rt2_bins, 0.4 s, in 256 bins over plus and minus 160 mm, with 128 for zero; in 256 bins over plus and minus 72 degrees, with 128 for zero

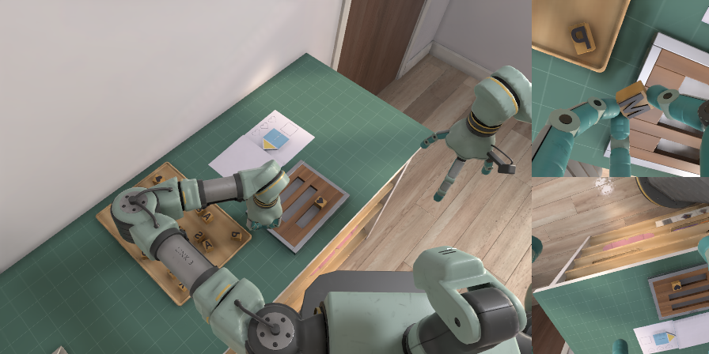R 424 -180 306, 0 0 -100, 0 100 0, 142, tips 0 -82 147, 71 41 147, -71 41 147. L 397 244 73, 5 6 -100, 99 15 6, 19, tips 0 35 147, 7 -5 147, -8 -5 147. Base. Camera -80 235 1046, 54 0 -84, 1 -100 1

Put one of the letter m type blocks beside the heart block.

0 128 128 128 128 128 128 0 128 128 128 128 128 128 128 128 128 158 50 123 126 124 168 247 128 128 128 128 128 128 128 128 128 128 128 128
